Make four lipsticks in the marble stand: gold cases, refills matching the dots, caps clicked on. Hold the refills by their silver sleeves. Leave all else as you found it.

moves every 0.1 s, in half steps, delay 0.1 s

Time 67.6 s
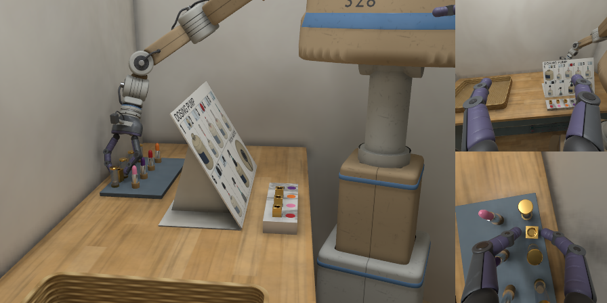C518 R420612559484587454406500534031t500476646i500524646e476516598 L591507455402515515515503599126t500575646i500426647e709514466

hold
R502498501t500504500i500495500
R503500499
Rt500504500
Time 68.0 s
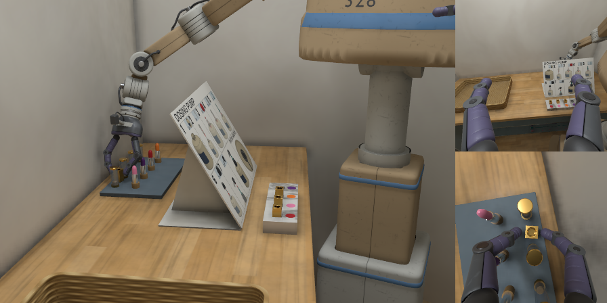C518 R420612559484587454406500534027t500478646i500522646e475517598 L591507455402515515515503599126t500575646i500426647e709514466

Rt500504500i500495500
Rt500504500i500496500
Rt500504500i500495500
Rt500502500i500495500
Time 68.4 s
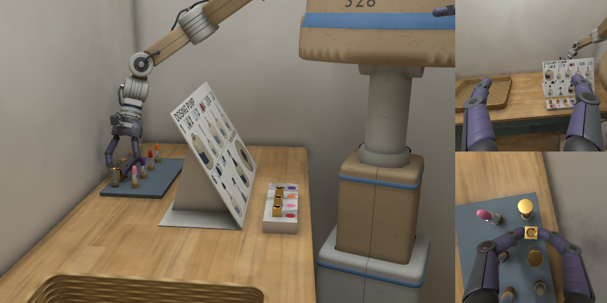C518 R420613559484587454406500534018t500483646i500517647e475517598 L591507455402515515515503599126t500575646i500426647e709514466

R503494502t500506498i500489496
R503484502t500514494i500478490
R502472501t500521490i500470483
R507450499500498500500i500472485
R515428494498494499500t500521490i500471484
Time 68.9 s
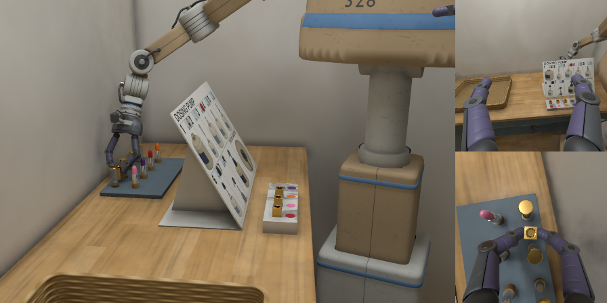C518 R420610559483587454406500534014t500484645i500514646e476515600 L591507455402515515515503599126t500575646i500426647e709514466

R525412480495488502500i500471485
R530404462492484502500
R531408444487484502500e505464528
R527414431485484503500e506486515
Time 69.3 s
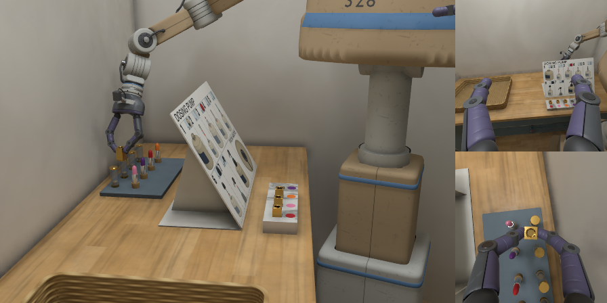C518 R424593555486586451404500527014t500484645i500514646e478507610 L591507455402515515515503599126t500575646i500426647e709514466

R523420421482486504500e505508503
R522422416480488503500
R522428416480488503500
R523430414480488503500
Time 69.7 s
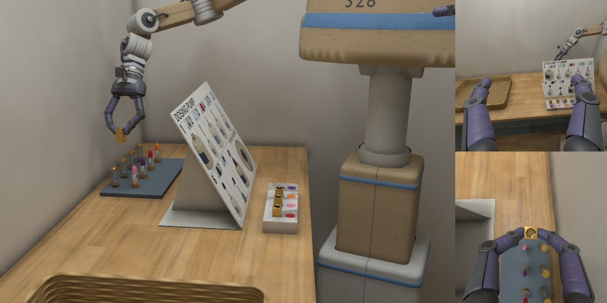C518 R429577539489579440402500517014t500484645i500514646e479506611 L591507455402515515515503599126t500575646i500426647e709514465

R525432411480488503500
R529436411481490501500
R533442413481490501500
R537444413481490501500
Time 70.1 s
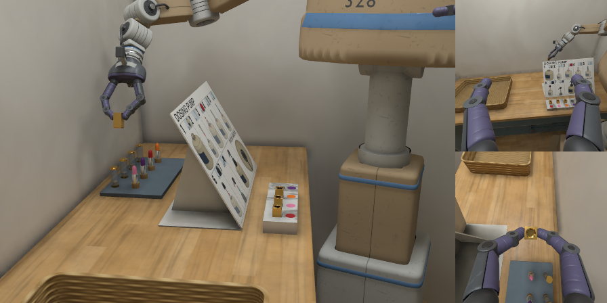C518 R434563519493571429400500509014t500484645i500514646e477506608 L591507455402515515515503599126t500575646i500426647e709514466

R546446413481490501500
R557452415481488501500e488504480
R567460421481488501500e490506481
R577468428484488500500
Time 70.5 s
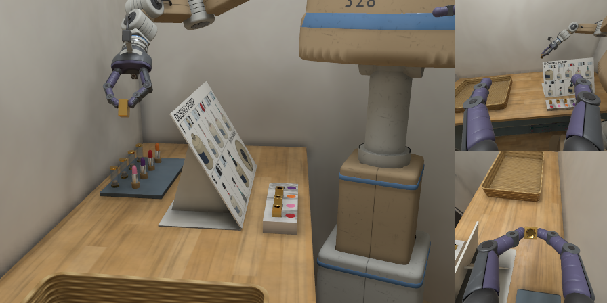C518 R443552500498561421400500502014t500484645i500514646e473508603 L591507455402515515515503599126t500575646i500426647e709514466

R590478438487488499500
R598488447489488499500
R605502456494488499500
R608512467496488500500
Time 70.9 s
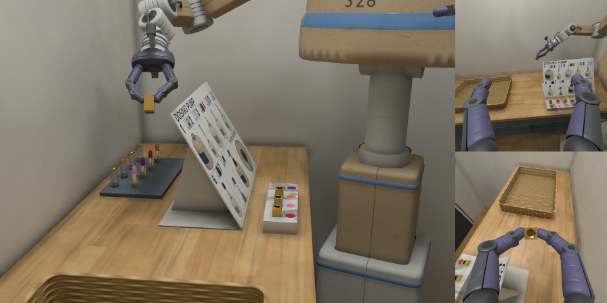C518 R461547486505553416400500494014t500484645i500514646e473511599 L591507455402515515515503599126t500575646i500426647e709514466

R607526477498488499500
R605538488500488500500
R597554499504488500500
R586568509509490500500
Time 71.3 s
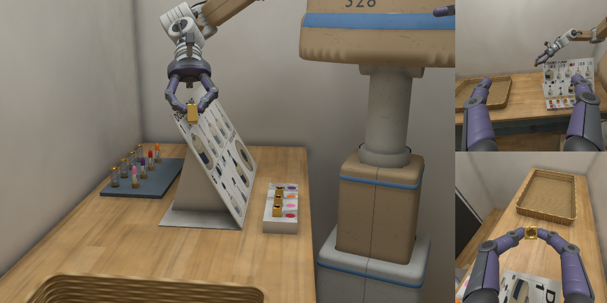C518 R483553480512552416401500485014t500484645i500514646e475519595 L591507455402515515515503599126t500575646i500426647e709514466

R572580527512492502500
R559582542514494503500
R549582555517500503500
R545576567519504504500
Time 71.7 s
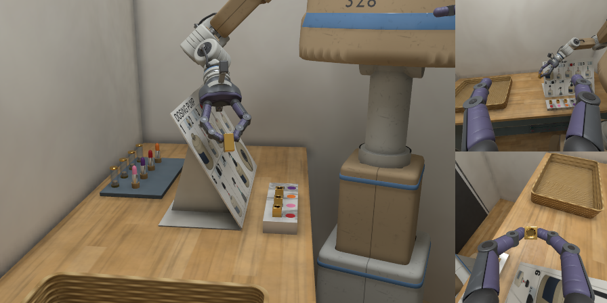C518 R499569485516559421402500480014t500484645i500514646e484528596 L591507455402515515515503599126t500575646i500426647e709514466

R545570575520508505500e541500546
R548564582521512503500e550496551
R549554585521516503500e567500556
R552548587521518503500
